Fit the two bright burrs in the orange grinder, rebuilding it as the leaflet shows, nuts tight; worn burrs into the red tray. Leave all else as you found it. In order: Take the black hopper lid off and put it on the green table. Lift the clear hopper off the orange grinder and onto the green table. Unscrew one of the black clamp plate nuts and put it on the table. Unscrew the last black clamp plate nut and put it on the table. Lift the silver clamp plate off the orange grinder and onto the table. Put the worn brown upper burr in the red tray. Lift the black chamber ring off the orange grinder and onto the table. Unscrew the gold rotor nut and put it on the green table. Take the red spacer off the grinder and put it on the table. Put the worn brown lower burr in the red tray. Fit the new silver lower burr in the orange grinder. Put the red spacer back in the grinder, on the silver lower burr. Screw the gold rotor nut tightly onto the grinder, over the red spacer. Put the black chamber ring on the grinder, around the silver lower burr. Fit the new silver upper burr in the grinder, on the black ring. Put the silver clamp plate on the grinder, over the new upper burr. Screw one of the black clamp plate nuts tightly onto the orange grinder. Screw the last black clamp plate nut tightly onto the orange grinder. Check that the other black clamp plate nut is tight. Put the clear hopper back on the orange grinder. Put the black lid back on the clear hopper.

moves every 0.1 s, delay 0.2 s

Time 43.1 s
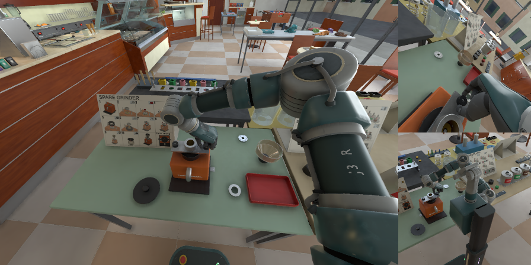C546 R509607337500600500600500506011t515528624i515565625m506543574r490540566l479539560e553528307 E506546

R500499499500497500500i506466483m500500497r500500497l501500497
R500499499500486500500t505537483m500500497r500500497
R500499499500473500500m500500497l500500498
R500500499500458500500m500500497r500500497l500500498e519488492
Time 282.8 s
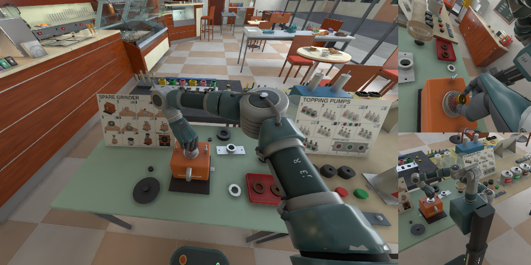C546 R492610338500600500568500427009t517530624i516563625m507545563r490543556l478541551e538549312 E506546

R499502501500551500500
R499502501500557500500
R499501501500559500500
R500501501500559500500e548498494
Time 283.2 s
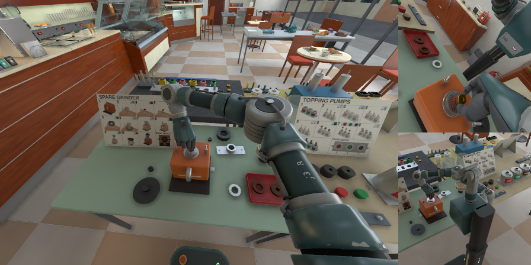C546 R492610339500600500516500401009t516530624i516563625m507545563r490543556l478541551e547555312 E506546

R500501501500559500500
R501501501500559500500
R501502501500560501500
R501502500501560501500
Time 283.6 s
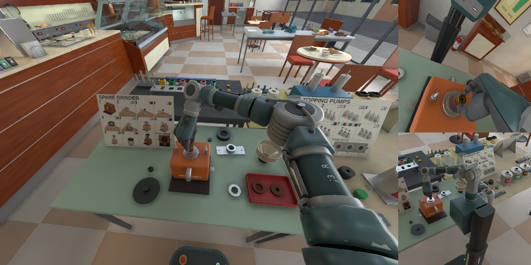C546 R492611339501600500439501421009t516530624i516563625m507545563r490543556l478541551e567555309 E506546

R502501500501558501500e541472480
R501501499500551501500
R501502499500545500500t504518494
R501502499500540500500e503459490
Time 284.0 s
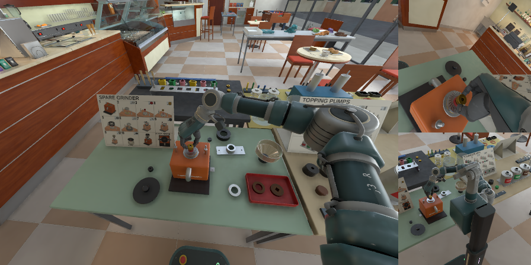C546 R492610340501600500401501490009t515530624i516564625m507545563r490543556l478541551e583545301 E506546

R501502499500535500500
R501502498500530500500
R502502498500527500500e485466495
R501503497500526499500e492485498
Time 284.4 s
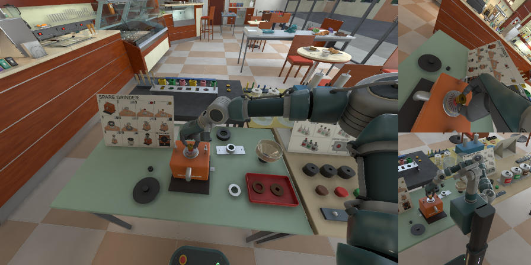C546 R493610340500600500409500541009t517530624i516564625m507545563r490543556l478541551e582528298 E506546

R501503497500530499500e503512503
R501503497500537499500e509532508
R501502497501543500500e501537512
R500502497501550500500
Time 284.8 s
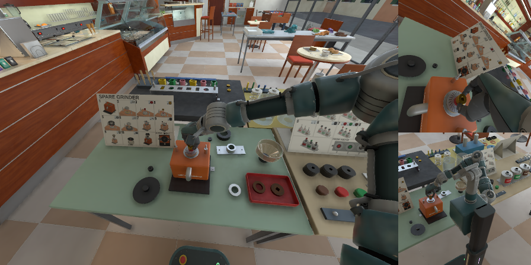C546 R494610340500600500432501573009t517531624i516564625m507545563r490543556l478541551e582529298 E506546

R500502497500555499500
R499502497500558499500t500516495e453503520
R499502497500559499500
R499502497500559498500e447505516
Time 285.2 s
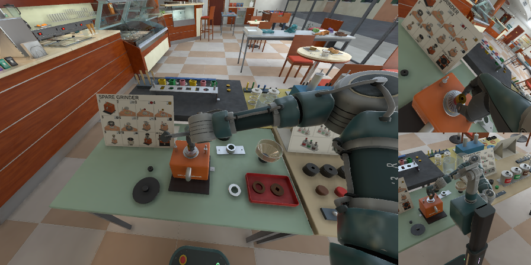C546 R494610339499600500496500600009t518531624i516564625m507545563r490543556l478541551e571535305 E506546

R499502497500559498500e448505512
R499501497500559498500
R498501497500558499500e460510506
R498501498500549499500
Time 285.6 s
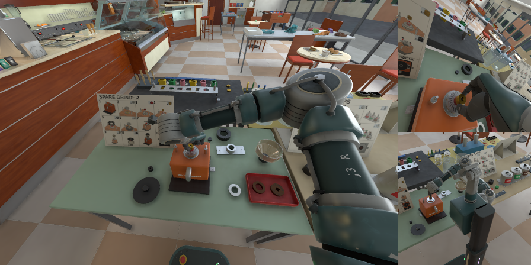C546 R494610338499600500570500571009t517530624i516563625m507545563r490543556l478541551e552538310 E506546

R498501498500538499500e481520504
R499501498500525499500t502518494
R500501498500515500500
R500501498500507500500
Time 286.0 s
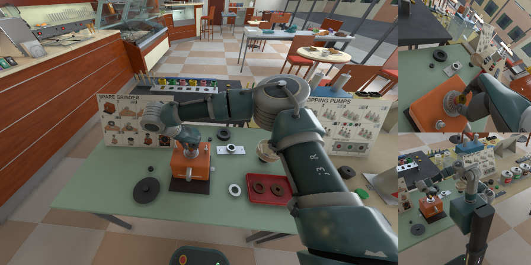C546 R493610338500600500599500516009t516530624i516564625m507545563r490543556l478541551e543544312 E506546

hold
hold
R500499499
hold
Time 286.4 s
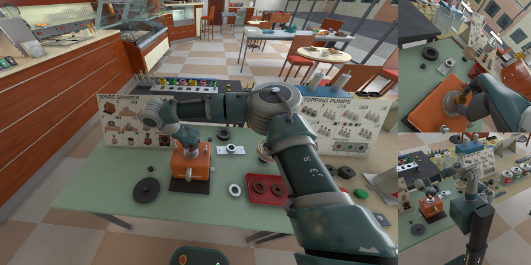C546 R493610338500600500600500507009t516530624i516564625m507545563r490543556l478541551e542545312 E506546

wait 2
R500501498500499500500t502512497i501488497
R500501498500497500500t500503499i500497499e502508501
R500501499500489500500t500499500i500501500e504500500
R500501499500478500500t499499500i500501500e506481497
R500500499500462500500t499498500i500502500e511469495
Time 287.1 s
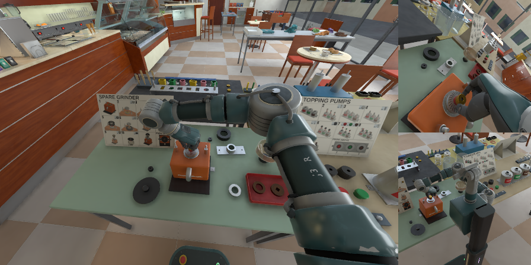C546 R493610338500600500599500513011t517529624i516565625m507545563r490543556l478541551e543545312 E506546

R500500499500449500500t500498500i501502500
R500500499500443500500t500494500i500506500m500499503r500499502l500499501
R500500499500442500500t500495500i500506500m500499507r500500504l500499504
R500499500500442500500t499496500i499505500m500499508r500499504l500499503
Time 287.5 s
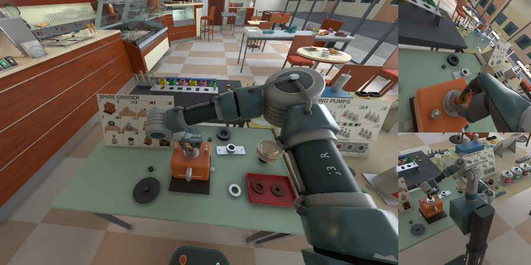C546 R493611338500600500571500571016t516526624i517568626m507545563r490543557l478541551e552535310 E506546

R499499499499442501500t499498500i499501500m500499507l501499505
R499499499499443501500m500500505r500497504l501499504e552498483
R499498500500444501500r500498504l501499504
R499498500500447501500r500499504e540498482
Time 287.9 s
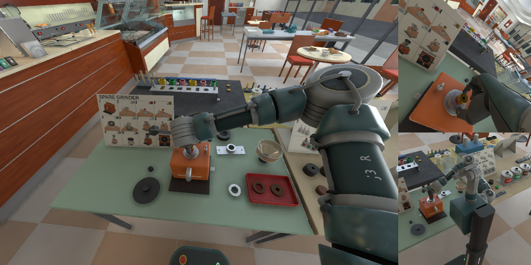C546 R493611338501600499497501600021t515522624i515572626m507543572r490541561l478540557e571534305 E506546

R499500500500452501500m500500501r500500502
R499499500500457501500r500500502l500500501
R499499501499463501500
R499498501499468501500
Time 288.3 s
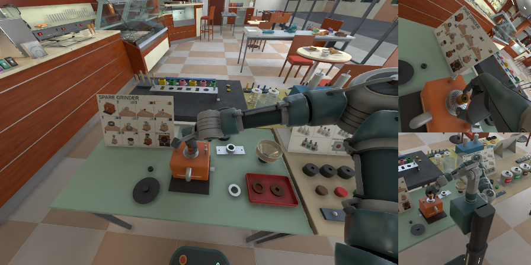C546 R493611338502600500433501574021t515522624i515572626m507543574r490540565l479539559e583533299 E506546

R498499501500469501500
R498499501500468501500e511536502
R499499500500465501500e510552504
R500500499500464501500
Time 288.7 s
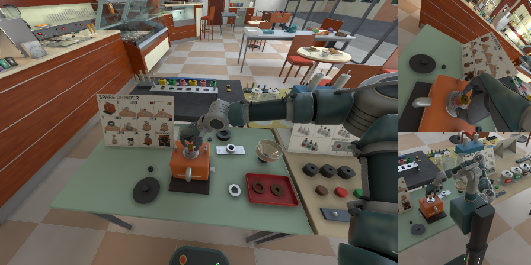C546 R493610339501600500407501538021t515522624i515572626m507543574r490540566l478539560e586538298 E506546

R499499499500459501500
R498499500500452500500
R497500500500446500500e465522518
R498500500500443500500
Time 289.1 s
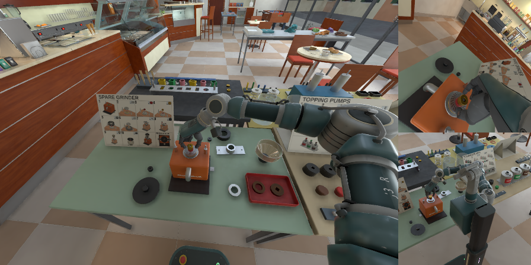C546 R493610339500600500402500481021t515522624i515572626m507543574r490540566l478539560e582554302 E506546

R498499499500442500500e448505520
R499500499500441500500
R499499500501441499500e443495514
R499499500501441499500
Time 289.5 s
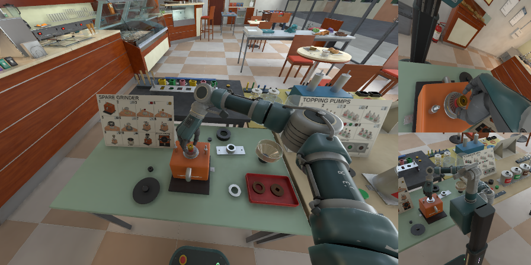C546 R493610338499600500446499416021t515522624i515572626m507543574r490540566l478539560e564558309 E506546

R499499500501442498500e449488506
R500499499501442498500
R500499500501447498500e466481500
R501500500501457498500e477481499
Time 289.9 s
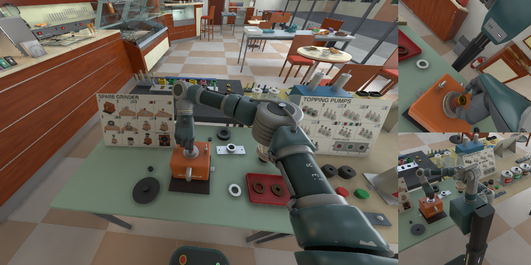C546 R493609338499600500524500403021t515522624i515572626m507543574r490540566l478539560e545554312 E506546

R501499500501469499500
R500500500501480499500e491491499
R500500500501489499500
hold
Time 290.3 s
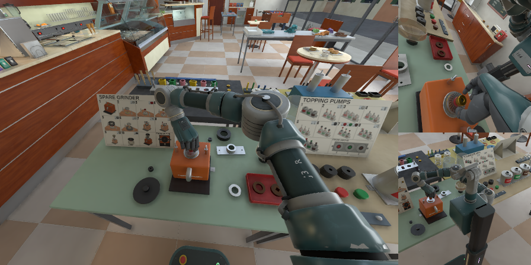C546 R493610339500600500566500425021t515522624i515572626m507543574r490540566l478539560e539549312 E506546

R500499499500499500500
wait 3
R500501498t500502500i500497500
Rt500507500i500492500
R500501498t500511500i500488500
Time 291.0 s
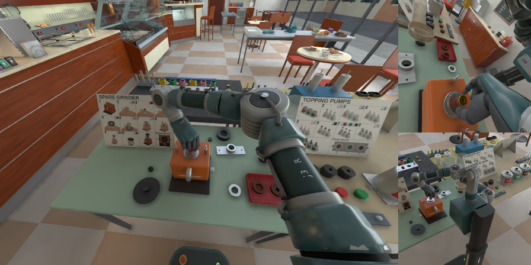C546 R493610339500600500569500428021t515522624i515572626m507543574r490540566l478539560e538548312 E506546

R499500499t500511500i500494500
Rt500498500i500494500
R499500499500502500500t500505498i501492497l500500499
R500500498500511500500t501511496i502485495m500500497r500500497l501500497
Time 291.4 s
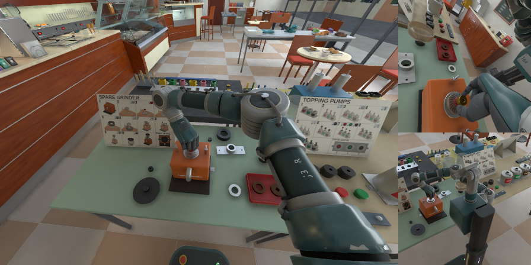C546 R493610339500600500569500428011t515528625i515565626m507543574r490540566l478539560e538548312 E506546

R499500499500524500500t501519494i503480492
R499500499500539500500t502519495i503482494m500500497r500500497
R499500499501551500500i503482494m500500497r500500497l501500497e524510500
R499499500501557500500m500500497
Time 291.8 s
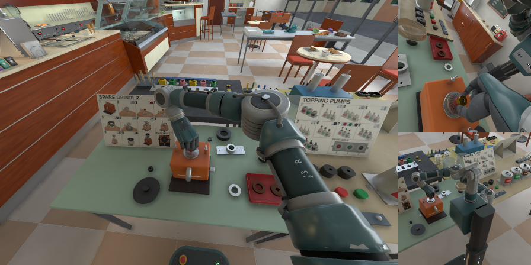C546 R493610338500600500551500414010t515528624i515563625m507544572r490540563l479539557e541551312 E506546

R500499499500558500500m500500497r500500497
R500500499500558500500i503481493m500500497r500500497l500500498e549507494
R500499499500558500500
R499499499500559501500t505517495m500500497r500501497l500501498
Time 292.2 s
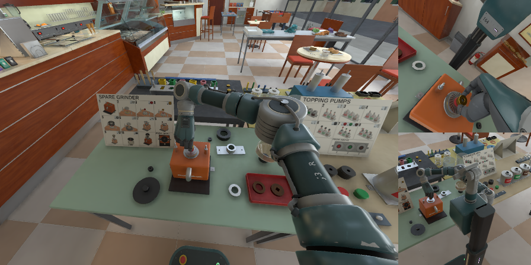C546 R493610338501600500475500403010t513529624i515563625m507544568r490540560l479539554e557554311 E506546

R500500499501559501500
R500500499501558500500i503482494m500500497l500501499
R500500499501557500500e539470480
R500500499501551500500m500501498r500501499l500501499
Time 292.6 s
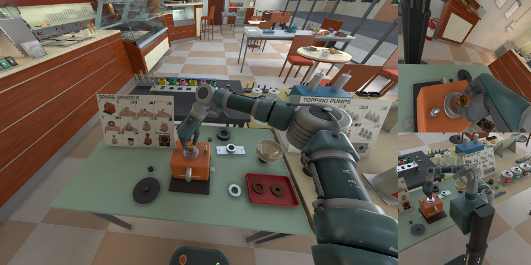C546 R493610339501600500412501453010t514529624i515563625m507544565r490540557l479540552e578554304 E506546

R501500499501544500500
R500500499501539500500e503459490
R501500498501534500500r499502499l500501499
R501500498501530499500
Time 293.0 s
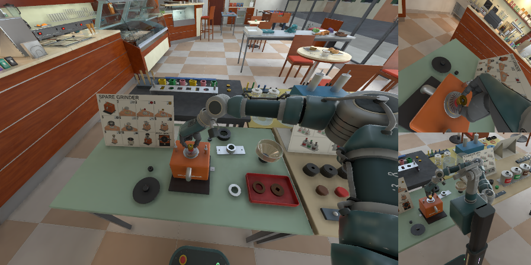C546 R493610339500600500402500520010t514529624i516563626m507545563r490541557l478541551e585537299 E506546

R501501497500527499500e487470497
R501501497500527499500e495493500
R501501497500532499500e504519505
R500501498501540499500e504537510
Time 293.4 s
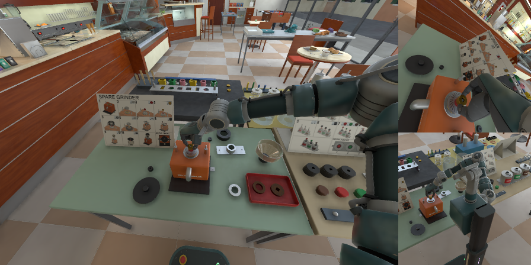C546 R493610339500600499419500558010t514529624i516564626m507545563r490543556l478542551e581526297 E506546

R500501498501546499500e493534514
R500500498501551498500
R499500498501555498500
R499500498501558498500e450502520
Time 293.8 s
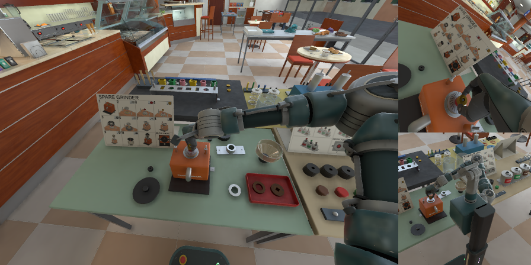C546 R493610339499600499464500593009t516530624i516564626m507545563r490543556l478542550e578537302 E506546

R499500498501559498500
R499500499500558498500e447503514
R499500499500558498500e451504510
R500500499500558498500e452504507
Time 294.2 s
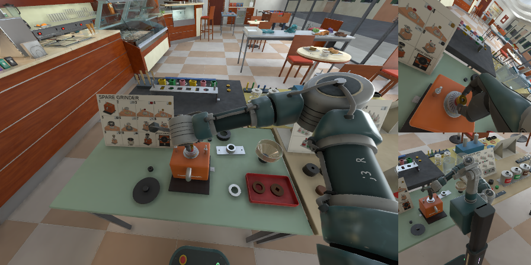C546 R493610339499600500543500590009t516530624i516564626m507545563r490543556l478542550e559539309 E506546

R499499498500555498500e461504504
R499499499500545498500e474516504
R499499499500533499500e487526504
R499499499500521499500t505517495
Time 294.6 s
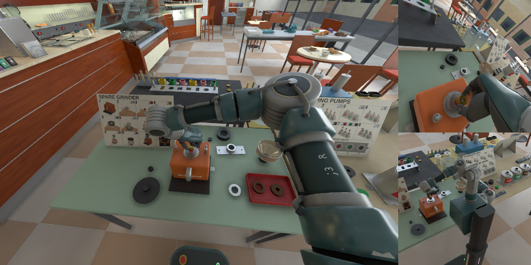C546 R493610339499600501594500534010t515529624i516563626m507545563r490543556l478542550e544541311 E506546

R499499499500512500500
R499499499500505500500
hold
hold
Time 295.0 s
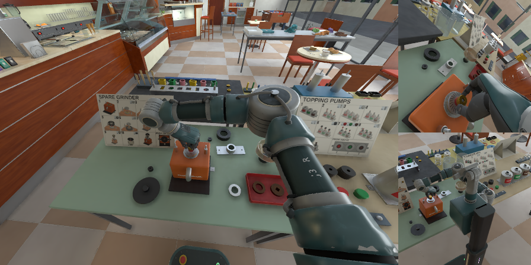C546 R493610339500600500600500507010t516529624i516563626m507545563r490543556l478542550e543547312 E506546

Rt502511497i501488496
R499499499500497500500t500503499i500497499
R499499499500488500500t500499500i500501500
R500500499500477500500t500498500i500501500e509486498
R500500499500462500500t500498500i500501500
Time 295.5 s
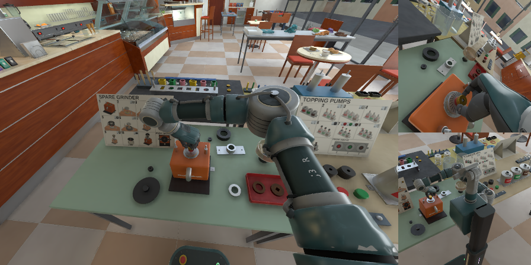C546 R493610339500600500600500510011t516529624i515564626m507545563r490543556l478542550e543546312 E506546

R500500499500449500500t500497500i501501500
R500499498500443500500t500494500i501507500m500499503r500499502l500499501e535483494
R501499498500442500500i500507499m500499506r501497503l501497503
R500500499500442500500t499497500i499505499m499500507r500498506l500498504e547487488
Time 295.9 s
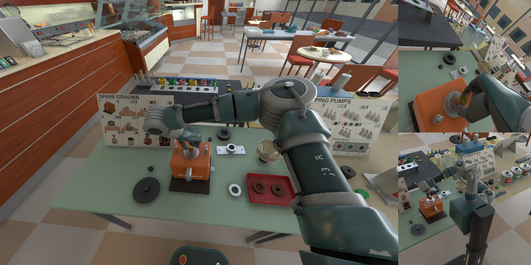C546 R493610339500600500578500563015t516526624i516566626m507545563r490543556l478542551e553539310 E506546

R500501499499442500500t499499500m499500506r500499504l501498506
R499500499499443501500m500500506r500500503e550497483
R499499499500443501500r500501504l501500504
R499499499500447501500m500500502l500500502
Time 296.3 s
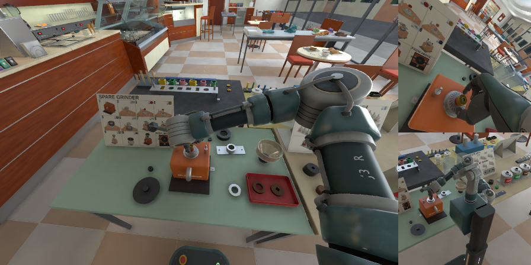C546 R493610339501600500507500600022t515521624i515573625m506544570r490540561l478539556e571535305 E506546

R499500499499451501500m500500501r500500502l500500502e531498484
R499500500499456501500r500500502
R499499501500462501500r500499501
R499499501500467502500
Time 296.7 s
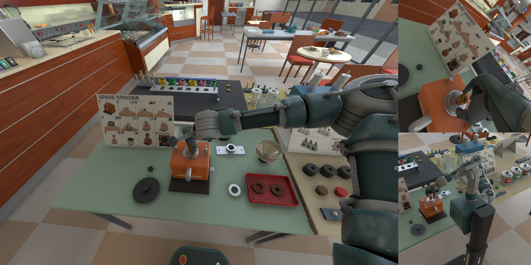C546 R493610338501600500438501578022t515521624i515573625m506544574r490541565l478539559e583534299 E506546

R499499500499468501500
R498500500500467501500e507534503
R497499500500464501500e505551505
R498500499500462501500e499559507
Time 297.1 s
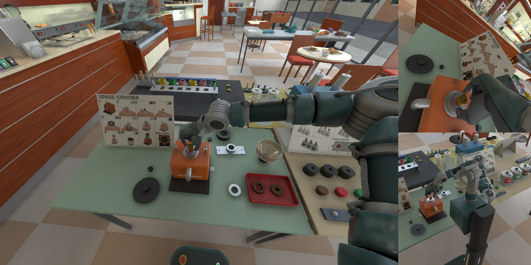C546 R493610339501600500409501541022t515521624i515573625m507543574r490540566l478539559e586540298 E506546

R499499499500455500500e484553511
R499500499500448500500
R498500499500443500500
R498500499500441500500e451506520
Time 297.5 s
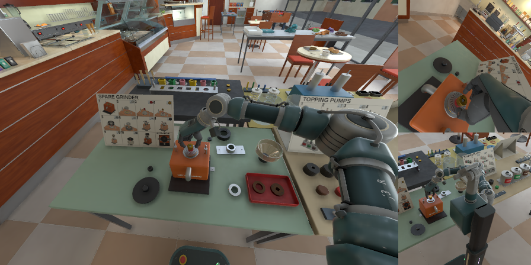C546 R493609339500600500401500484022t515521624i515573625m507543574r490540566l478539559e581560302 E506546

R499500499500441500500e445496520
R499500500501441499500e443489517
R499500499501441499500
R499499499501441499500e447482509
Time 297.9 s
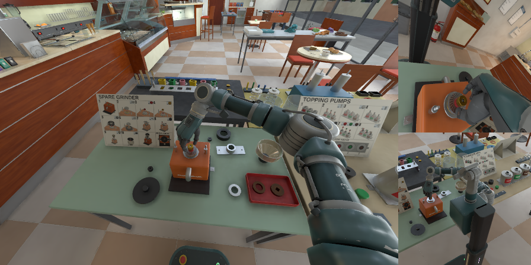C546 R493610339499600500444499417022t515521624i515573625m507543574r490540566l478539559e561561310 E506546

R500499499501442498500e452476506
R500499500501443498500e459477502
R500500500501451498500e470483500
R500500500501462498500e480486499
